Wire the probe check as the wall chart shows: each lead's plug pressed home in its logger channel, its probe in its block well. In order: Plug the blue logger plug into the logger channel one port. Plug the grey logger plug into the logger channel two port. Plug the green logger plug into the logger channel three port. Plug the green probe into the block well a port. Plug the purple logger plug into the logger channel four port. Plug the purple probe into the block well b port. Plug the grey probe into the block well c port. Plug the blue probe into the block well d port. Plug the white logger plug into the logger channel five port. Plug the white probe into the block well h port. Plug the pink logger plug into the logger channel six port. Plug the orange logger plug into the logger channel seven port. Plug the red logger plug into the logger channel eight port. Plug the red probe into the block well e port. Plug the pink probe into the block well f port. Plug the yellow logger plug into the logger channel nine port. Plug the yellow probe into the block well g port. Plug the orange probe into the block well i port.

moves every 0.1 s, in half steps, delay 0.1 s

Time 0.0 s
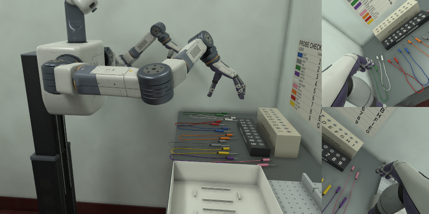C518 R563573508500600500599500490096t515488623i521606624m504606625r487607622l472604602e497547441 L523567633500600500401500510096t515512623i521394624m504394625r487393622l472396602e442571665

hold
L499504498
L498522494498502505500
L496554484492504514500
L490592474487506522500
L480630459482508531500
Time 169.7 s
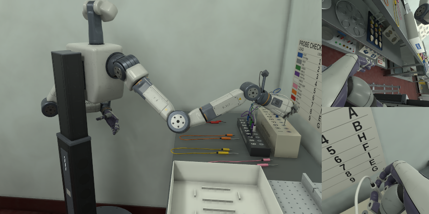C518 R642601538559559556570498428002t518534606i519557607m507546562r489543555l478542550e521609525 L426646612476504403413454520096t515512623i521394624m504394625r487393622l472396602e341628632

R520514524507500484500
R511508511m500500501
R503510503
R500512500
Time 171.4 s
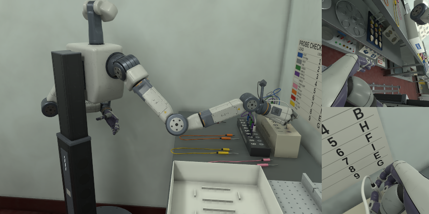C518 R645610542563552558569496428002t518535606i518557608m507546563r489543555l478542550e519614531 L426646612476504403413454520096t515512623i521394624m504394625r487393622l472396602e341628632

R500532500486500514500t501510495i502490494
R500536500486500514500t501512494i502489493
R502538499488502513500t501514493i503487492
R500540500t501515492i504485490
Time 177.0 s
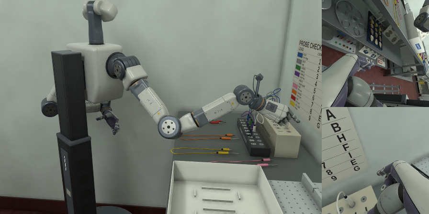C518 R631603522557564552570496428069t516489623i515603625m507544574r490540566l479539560e512613518 L426646612476504403413454520096t515512623i521394624m504394625r487393622l472396602e341628632

hold
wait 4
R497502499494500496500t500515502i500491502
R493504498486502492500t500518502i500488502
R489510498473502487500i500488501
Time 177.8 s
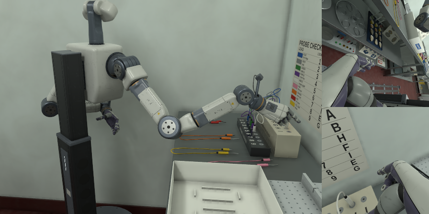C518 R630603522557564551570495428068t516491623i515603625m507544574r490540566l479539560e512613518 L426646612476504403413454520096t515512623i521394624m504394625r487393622l472396602e341628632

R485514500461502483500t500511500i500495499e464524495
R483520500451502478500t499512500e455532496
R481522501443502475500t500512500i500495499e451536502
R481524501440500472500t500511500i500491500e449538507
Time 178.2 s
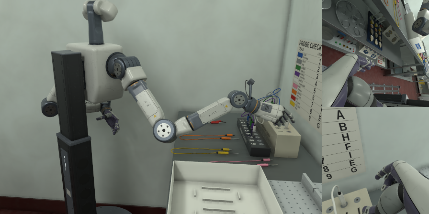C518 R628605521565568535567471431042t515510625i515590626m507544574r490540566l479539560e506617517 L426646612476504403413454520096t515512623i521394624m504394625r487393622l472396602e341628632

R481524501438496473500t500509500i500490500e450534509
R480524499439492477500t500509500i500490500
R481526497437488477500t500509500i500489500
R481524497436486480500t500503500i500488500
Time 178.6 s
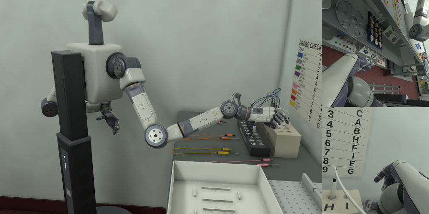C518 R625610520576564509560436452024t515522625i515579626m507544574r490540566l479539560e496624518 L426646612476504403413454520096t515512623i521394624m504394625r487393622l472396602e341628632

R483526496437484482500t500501499i500494499
R483524496438480484500t501510497i501490497m500500499r500500499l500501499
R483526496438476485500t500502500i500496500m499500501r500500501l500501500
R483524494440474489500t501508498i501490498m500500499r500500499l500500499
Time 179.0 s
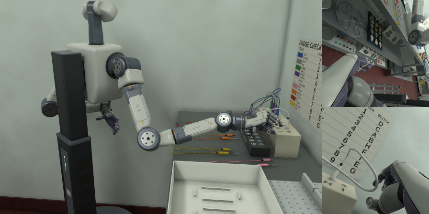C518 R622614519584554493553416490012t515528624i515567625m507544574r490540566l478539560e488626517 L426646612476504403413454520096t515512623i521394624m504394625r487393622l472396602e341628632

R482524492441472491500t501516495i502482495m500500497r500500497l501500497
R484522491441470493500t499498500i499502500m500500501r500500501l501500500
R484524493441468493500t499492502i499508502m500500502r500500502
R484524493443464497500r500500502l500500502
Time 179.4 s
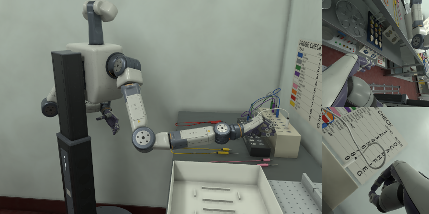C518 R619618517589544489545417533000t516540621i517554622m507543572r490540564l479539558e484623510 L426646612476504403413454520096t515512623i521394624m504394625r487393622l472396602e341628632

R484522491444462500500
R485520489443462503500
R485520489444462505500
R486520491447460508500e520432453
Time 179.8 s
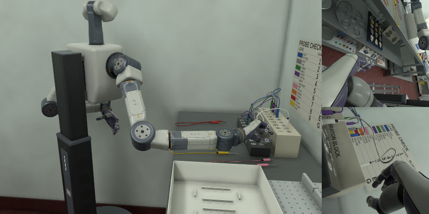C518 R616622516592539495531437571011t515529624i516565625m507544575r490540566l479539559e484613499 L426646612476503403413454520096t515512623i521394624m504394625r487393622l472396602e341628632

R486518492449458511500
R486518492450456515500
R487518490451456517500
R487522490455458517500
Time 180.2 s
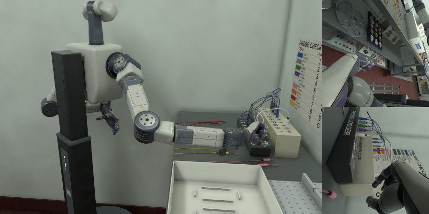C518 R613626515590544505511467594011t515528624i516565625m507544575r490540566l479539559e489599491 L426646612476503403413454520096t515512623i521394624m504394625r487393622l472396602e341628632

R490526491459462516500
R491530495467470515500
R494532496477478511500
R497530497486486508500
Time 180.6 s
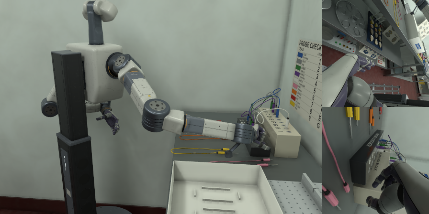C518 R610631514582555513488494599011t515528624i516565625m507544575r490540566l479539559e497587488 L426646612476503403413454520096t515512623i521394624m504394625r487393622l472396602e341628632

R499526498
R500516500498498501500
hold
hold
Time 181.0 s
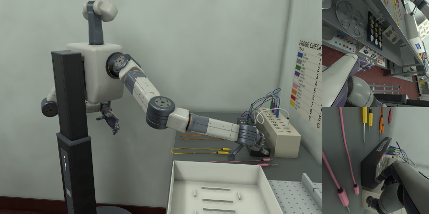C518 R610636513580559515482500598011t515528624i516565625m507544575r490540566l479539559e501586489 L426646612476504403413454520096t515512623i521394624m504394625r487393622l472396602e341628632

hold
R507512502500498500500
R516524502
R523532504500496500500
R522532502498496501500
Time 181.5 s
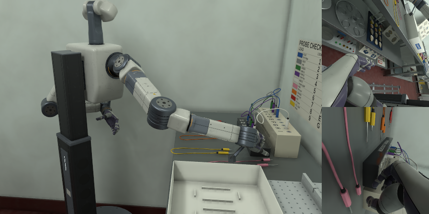C518 R611638513580559515481500598011t515528624i516565625m507544575r490540566l479539559e503587491 L426646612476504403413454520096t515512623i521394624m504394625r487393622l472396602e341628632

R515532500
R506530500
R500528500
R498524501
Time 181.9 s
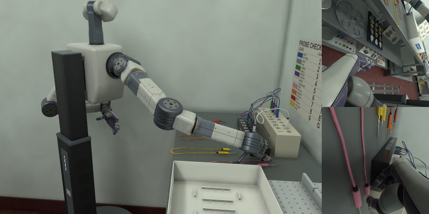C518 R614644514579559517479500598011t515528624i516565625m507544575r490540566l479539559e508589495 L426646612476504403413454520096t515512623i521394624m504394625r487393622l472396602e341628632

R498520501
R500514500
Rt501503499i500499500m500500499
Rt501508498i501495499m500500497r500500498l500500498
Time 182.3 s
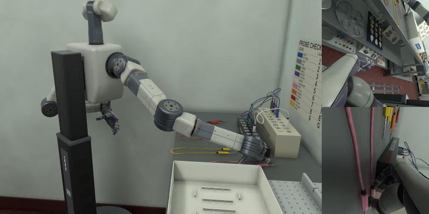C518 R614647514580558517479500598011t514528624i515564625m507544575r490540566l479539559e509591497 L426646612476504403413454520096t515512623i521394624m504394625r487393622l472396602e341628632

Rt502512497i502491498r500500497l501500497
Ri502491498m500500497r500500497
Rm500500497r500500497l501501497
Rt500498501i500498500m500500497r500500497
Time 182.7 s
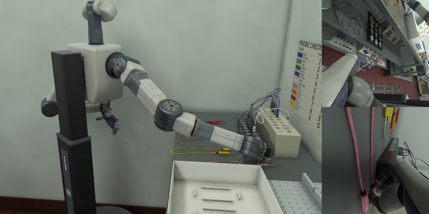C518 R614647515580558517479500598001t515537622i515562624m507544572r490540563l479539557e509591497 L426646612476503403413454520096t515512623i521394624m504394625r487393622l472396602e341628632

R500514496t500502500i501494499m500500497l500500498
Rt501506498i502490497m500500497r500500497l500500498
Rt501508498m500500497l500500498
Rt501508497i502488496m500500497r500501497l500501498
